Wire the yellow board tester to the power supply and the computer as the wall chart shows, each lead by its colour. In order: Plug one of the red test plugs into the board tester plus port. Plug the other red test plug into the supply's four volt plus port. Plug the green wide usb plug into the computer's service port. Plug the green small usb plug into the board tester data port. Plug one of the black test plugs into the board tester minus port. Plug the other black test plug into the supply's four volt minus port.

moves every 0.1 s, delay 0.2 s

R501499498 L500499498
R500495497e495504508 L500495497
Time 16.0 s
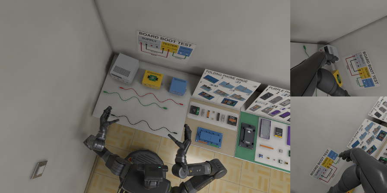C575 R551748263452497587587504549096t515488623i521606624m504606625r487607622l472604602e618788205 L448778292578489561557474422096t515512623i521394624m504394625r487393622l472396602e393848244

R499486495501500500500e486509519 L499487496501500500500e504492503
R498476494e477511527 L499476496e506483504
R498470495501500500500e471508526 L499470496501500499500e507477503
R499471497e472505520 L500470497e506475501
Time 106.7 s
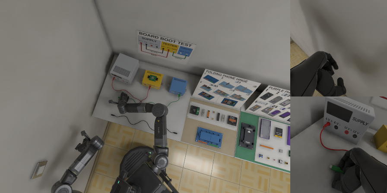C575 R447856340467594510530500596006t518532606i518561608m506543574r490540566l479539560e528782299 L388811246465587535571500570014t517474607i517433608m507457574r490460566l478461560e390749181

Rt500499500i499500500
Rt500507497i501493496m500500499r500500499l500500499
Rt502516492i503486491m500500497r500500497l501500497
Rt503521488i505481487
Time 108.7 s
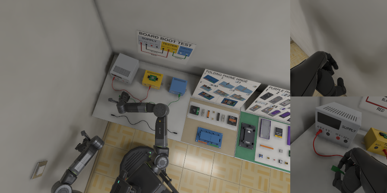C575 R452843340468593517545499589002t518534606i518557608m506545563r490543556l478542551e531775297 L388811246465587535571500570014t517474607i517433608m507457574r490460566l478461560e390749181

R532481499502521501500t502517490i504483488
R537488500502521501500t502519489i504481487
R540495500502521501500t503521487i504480485
R542497500502521501500t503520487
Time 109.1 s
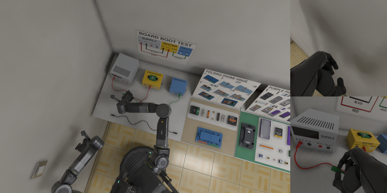C575 R463834341473592528567498574002t517534606i519557608m506545563r490543556l478542551e536772296 L388811246465587536571500570014t517474607i517433608m507457574r490460566l478461560e390749181

R542499500503521501500
R542499500503521500500
R541499500502521500500
R541498500502521501500
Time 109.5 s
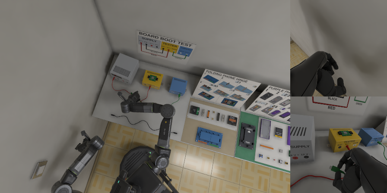C575 R480833342480591537585497552002t517534606i519557609m506545563r490543556l478542551e543774296 L388811246465587536571500570014t517474607i517433608m507457574r490460566l478461560e390749181

R542499500502521501500t502516491i503484489m500500499r499501499l500501499e518504496
R542499500503521501500t502511494i503487492m500500498e517504496
R541502500502521501500t502509495i502489493m500500499e515504496
R539506500502521501500l501500500
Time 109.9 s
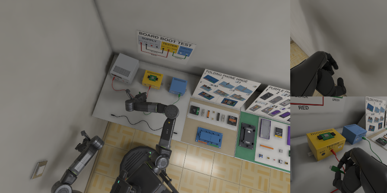C575 R496833343490589544596497527002t517534606i519558609m506545562r490543555l478542550e550776294 L388811246465587535571500570014t517474607i517433608m507457574r490460566l478461560e390749181

R534513501502521501500t501510495m500500501r500500501
R531520501502521500500
R526527501502520501500
R523528502502518501500
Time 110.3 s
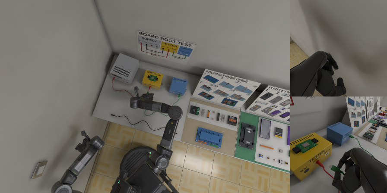C575 R511837344502588547600499499002t518534606i519557608m506545562r490544555l478543550e554779294 L388811246465587536571500570014t517474607i517433608m507457574r490460566l478461560e390749181

R519523505502515501500
R515515507502510500500
R508507507501505500500
R504502506
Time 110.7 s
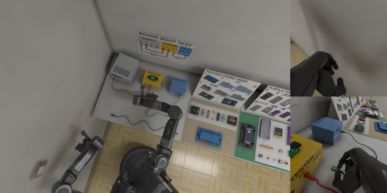C575 R519846345511587548598500478002t518534606i519557608m506545562r490544556l478543550e554782294 L388811246465587535571500570014t517474607i517433608m507457574r490460566l478461560e390749181

hold
R501498501
hold
R500498499
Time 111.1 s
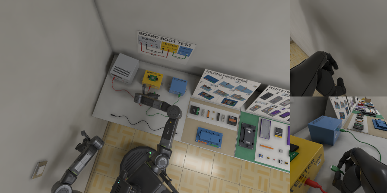C575 R522849348513587548597500474002t518534606i519557608m506545562r490544556l478543550e553783295 L388811246465587536571500570014t517474607i517433608m507457574r490460566l478461560e390749181

hold
hold
hold
R499497498
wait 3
R501498501498501500500
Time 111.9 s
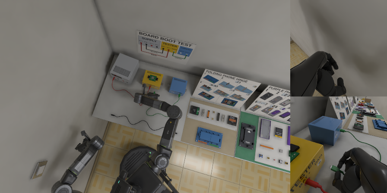C575 R522848348513587548597500474002t518534606i519557608m506545562r490544556l478543550e553783295 L388811246465587535571500570014t517474607i517433608m507457574r490460566l478461560e390749181

R502497504495501501500
R503496508490501501500
R504495511487501501500
R504495512487501501500
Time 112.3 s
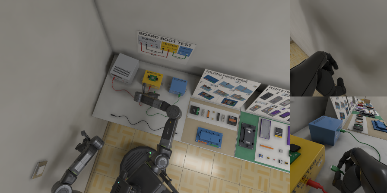C575 R522848349513590542596499473002t518534606i519557608m506545562r490544556l478543550e552783295 L388811246465587535571500570014t517474607i517433608m507457574r490460566l478461560e390749181

R504496511490500501500
R503497507
R502498504
R501498501500500500500
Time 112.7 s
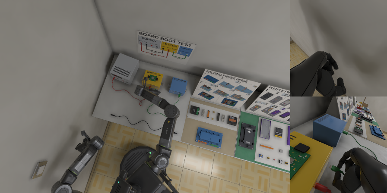C575 R524847353512595529596496473002t518534606i519557608m506545562r490544556l478543550e548782296 L388811246465587535571500570014t517474607i517433608m507457574r490460566l478461560e390749181

hold
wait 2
R500499500
R501500502
R501499502
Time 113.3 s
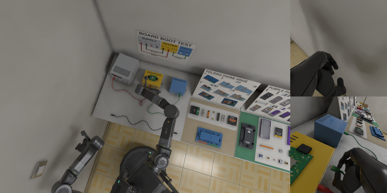C575 R524847354512595529596496473002t518534606i519557608m506545562r490544556l478543550e548782296 L388811246465587535571500570014t517474607i517433608m507457574r490460566l478461560e390749181

R500498501
R499496500
R499495500
hold
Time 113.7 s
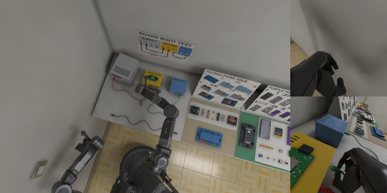C575 R524847355512595529596496473002t518534606i519557608m506545562r490544556l478543550e547782296 L388811246465587535571500570014t517474607i517433608m507457574r490460566l478461560e390749181

R501498501500501500500t501511494i502488492l500499501
R500500502500504500500t501510495i502489493
R500500502500507500500t501511494i502488492
R499500502500506500500t501513493i502486491
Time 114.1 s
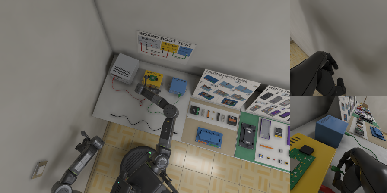C575 R524847355512595529596496472002t518534606i518557608m506545562r490544556l478542551e546782296 L388811246465587536571500570014t517474607i517433608m507457574r490460566l478461560e390749181

R499500503500501500500t502514493i498484489
R500500502500493500500t504516491i499482487
R503499500500487500500t505519489i503480485
R504498500501487501500t505521487i505479484
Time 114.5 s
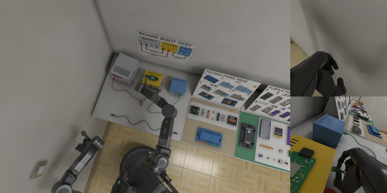C575 R524847356514595528594496467002t516534606i519558608m506545562r490544556l478542551e545783297 L388811246465587535571500570014t517474607i517433608m507457574r490460566l478461560e390749181

R504498501500491500500
R501498502500501500500
R499499503500510500500
R497500503500516500500e478501505
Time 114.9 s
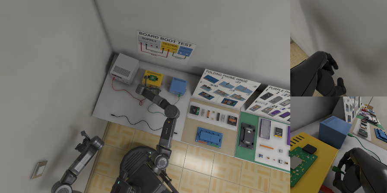C575 R525847356510595530598496481002t517534606i518558608m506545562r490544556l478542551e549782296 L389811246465587536571500570014t517474607i517433608m507457574r490460566l478461560e390749181

R498500503500515500500
R500500503
R502500503501500500500
R505500503501490500500
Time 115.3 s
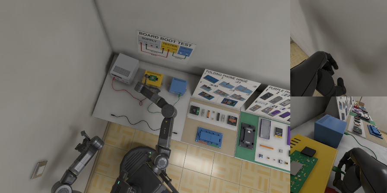C575 R524847357515595527593496463002t517534606i518558608m506545562r490544556l478542551e542783297 L388811246465587536571500570014t517474607i517433608m507457574r490460566l478461560e390749181

R506500503500485500500
R505499502500486500500
R504499503500491500500
R501498503500501500500
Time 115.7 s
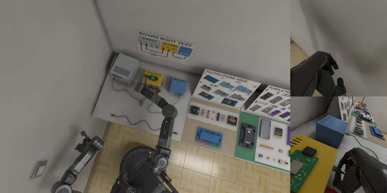C575 R525847357512595529597496475002t517534606i518558608m506545562r490544556l478542551e547782296 L388811246465587536571500570014t517474607i517433608m507457574r490460566l478461560e390749181

R499498504500509500500
R497499505501515500500
R498500505501515500500
R499500504500508500500
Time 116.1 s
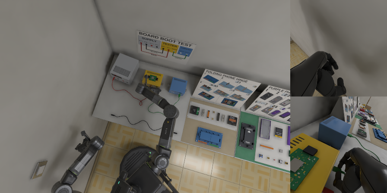C575 R525847357513595528596495472002t516534606i518558608m506545562r490544556l478542551e545783297 L388811246465587536571500570014t517474607i517433608m507457574r490460566l478461560e390749181

R501499503500499501500
R502499502500493501500
R503499503501492500500
hold
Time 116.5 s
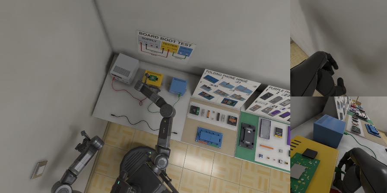C575 R524847358514595527594496465002t517534606i518558608m506545562r490544556l478542551e543783297 L388811246465587536571500570014t517474607i517433608m507457574r490460566l478461560e390749181

hold
R501499503500499501500
hold
hold
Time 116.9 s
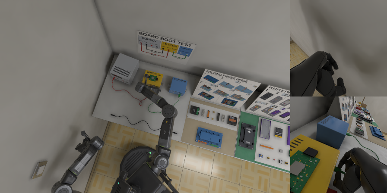C575 R525847358513595529595496470002t517534606i518558608m506545562r490544556l478542551e545783297 L388811246465587536571500570014t517474607i517433608m507457574r490460566l478461560e390749181

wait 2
R500499501
R500499500500499500500
R500499499
R500498498500498500500
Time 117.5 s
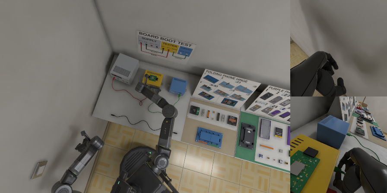C575 R525847358512595529596496471002t517534606i518558608m506545562r490544556l478542551e545783297 L388811246465587536571500570014t517474607i517433608m507457574r490460566l478461560e390749181

R500498497
R499499497t504517491i504483489
Rt501506497i501494497
Rt499500500i500501500
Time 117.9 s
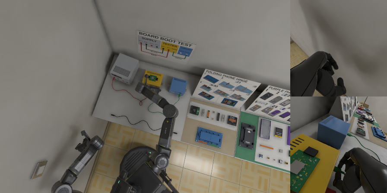C575 R525847358512595529596496473002t517534606i518558608m506545562r490544556l478542551e546783297 L388811246465587535571500570014t517474607i517433608m507457574r490460566l478461560e390749181

Rt499498500
Ri500502500
Rt500497501i500502500
Rt500494501i499507499m500499502r500499501l500499501
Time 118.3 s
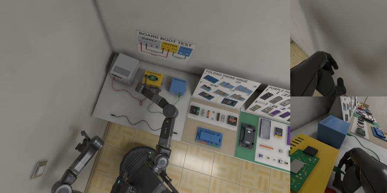C575 R525847357512595529596496473005t517532606i518559609m506545562r490544556l478542551e546783297 L388811246465587536571500570014t517474607i517433608m507457574r490460566l478461560e390749181

Rt500496500m500499506r500500503
R501498499r500499504l501498505
Ri500501500m500500506r500498507l501499504
R500498499m500500506
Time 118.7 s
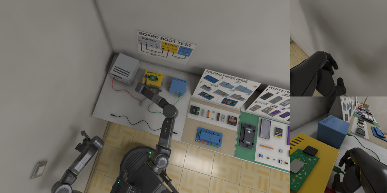C575 R525847357512595529596496473012t517528607i517566608m506544567r490543559l478540553e546783296 L388811246465587536571500570014t517474607i517433608m507457574r490460566l478461560e390749181

R499495498m500499505r500500502l500500502
R499492496r500500502
R499487493501500500500l501500502
R498483489502500500500m500500501l501500502e507491497
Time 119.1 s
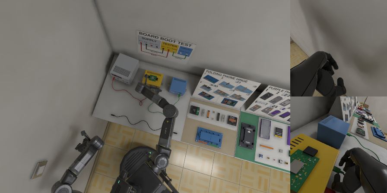C575 R524846357512595529596496473012t517528607i517566608m506543573r490541564l478539557e547782296 L388811246465587535571500570014t517474607i517433608m507457574r490460566l478461560e390749181

R495478483505500499500r500499501
R493475477509500499500r500499501l500500502
R492474473511500499500
R492474471512500499500
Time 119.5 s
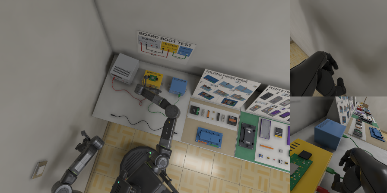C575 R523839352512593535596497473012t517528607i517566608m506543574r490540566l479539559e551779295 L388811246465587535571500570014t517474607i517433608m507457574r490460566l478461560e390749181

R493479476510500499500
R495484482508500499500e506493496
R498492490e502494498
Re500495499
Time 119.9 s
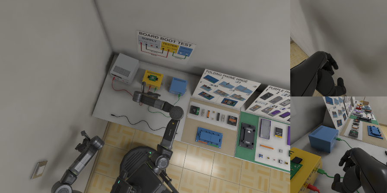C575 R520831343513587547596500473012t517528607i517566608m506543574r490540566l478539560e556777293 L388811246465587535571500570014t517474607i517433608m507457574r490460566l478461560e390749181

hold
hold
hold
B497501502
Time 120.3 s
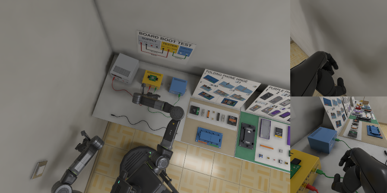C575 R520830342513587548596500473012t517528607i517566608m506543574r490540566l478539560e556776292 L388811246465587535571500570014t517474607i517433608m507457574r490460566l478461560e390749181

B488506507
B476512515
B463518522
B452522529
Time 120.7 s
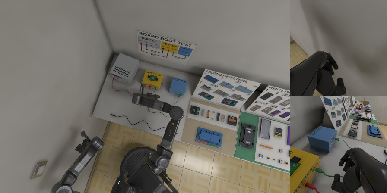C575 R518831339513587548597500475012t517528607i517566608m506543574r490540566l478539560e555776289 L388811240464587534570501571014t517474607i517433608m507457574r490460566l478461560e391749174

B445525533
B442527535
B442527535
B446525533
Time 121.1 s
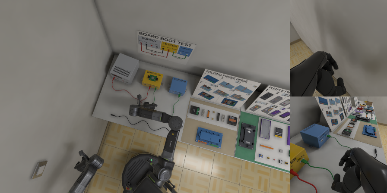C575 R511830317508587549599500484012t517528607i517566608m506543574r490540566l478539560e553776271 L391810207461586532563500577014t517474607i517433608m507457574r490460566l478461560e399749142

B454521528
B464517522
B475512515
hold
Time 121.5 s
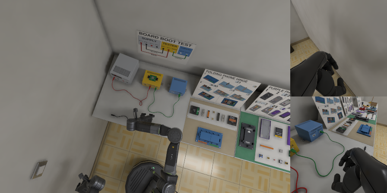C575 R506830297504587550600500492012t517528607i517566608m506543574r490540566l478539560e551776255 L395810177458586528557500582014t517474607i517433608m507457574r490460566l478461560e409749114

hold
hold
hold
hold
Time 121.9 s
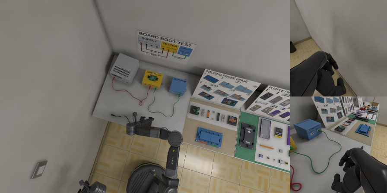C575 R505831295503587550600500493012t517528607i517566608m506543574r490540566l478539560e551776253 L396811174458587528556500583014t517474607i517433608m507457574r490460566l478461560e411749111

hold
hold
hold
hold
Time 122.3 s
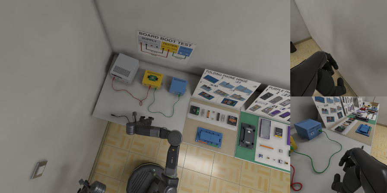C575 R506830294503587550600500493012t517528607i517566608m506543574r490540566l478539560e551776253 L396810173458586528556500583014t517474607i517433608m507457574r490460566l478461560e411749110

hold
hold
R496499498500498500500
R491500499500495500500
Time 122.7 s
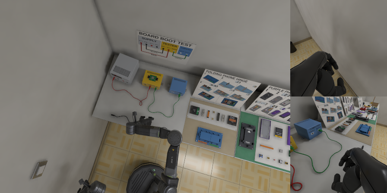C575 R506830295503587550600500493012t517528607i517566608m506543574r490540566l478539560e551776253 L396811174458587528556500583014t517474607i517433608m507457574r490460566l478461560e411749110

R483502500500490500500
R476502500499486499500
R468503500499482499500
R464502501499480499500
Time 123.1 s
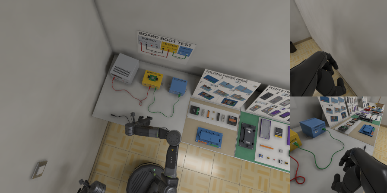C575 R500831295498587549600500504012t517528607i517566608m506543574r490540566l478539560e548775253 L396811174458587528556500583014t517474607i517433608m507457574r490460566l478461560e411749110

R462502501499479500500
R461500501499478500500
R461499501499478500500
R461498501499478500500
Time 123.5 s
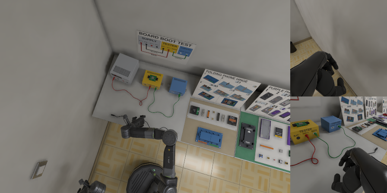C575 R485833296486588545595499531012t517528607i517566608m506543574r490540566l478539560e541774254 L396811174458587528556500583014t517474607i517433608m507457574r490460566l478461560e411749110

R461499501499478499500e484496499
R461499501499478499500e484496499
R460499502499478499500e484497499
R461499502499478500500e486498499
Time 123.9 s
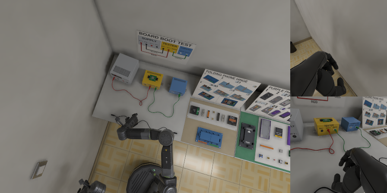C575 R469833296475589538582498558012t517528607i517566608m506543574r490540566l478539560e535773253 L396811174458587528556500583014t517474607i517433608m507457574r490460566l478461560e411749110

R461501502499478500500
R463504502499478500500
R464509502499478500500
R467514502499478500500
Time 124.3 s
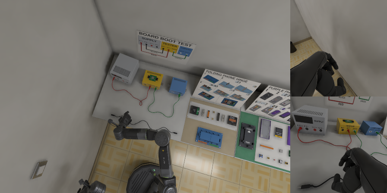C575 R453834297466590528562499579012t517528607i517566608m506543574r490540566l478539560e529772253 L396811174458587528556500583014t517474607i517433608m507457574r490460566l478461560e411749110

R472517501499480500500
R477517501499483500500
R484513500500488500500
R489509499500492500500
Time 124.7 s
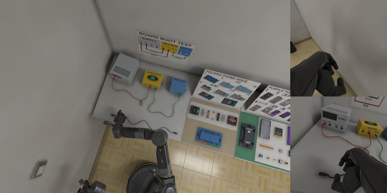C575 R442841297461591516539500592012t517528607i517566608m506543574r490540566l478539560e526776253 L396811174458587528556500583014t517474607i517433608m507457574r490460566l478461560e411749110

R495504499
hold
hold
hold
